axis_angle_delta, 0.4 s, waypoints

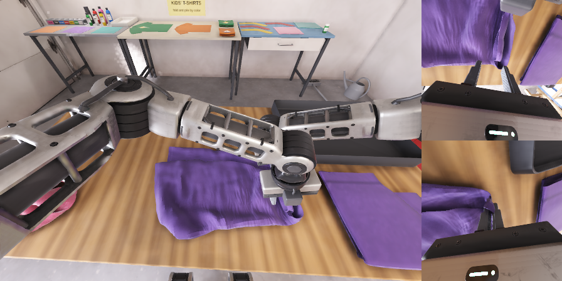R 420 -234 34, -1 -37 -93, -3 -93 37, 5. L 283 -196 104, 0 -26 -97, -3 -97 26, 45. Base. Head 0 48. Camera 119 0 519, 67 0 -74, 0 -100 0

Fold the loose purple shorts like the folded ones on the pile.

right position: 0.0 0.0 0.1; rotation: -0.99 -0.05 -0.13 0.1; gripper: 0.4
left position: 2.0 8.0 1.0; rotation: 0.99 0.14 0.03 0.6
base: 0.0 0.0 0.0
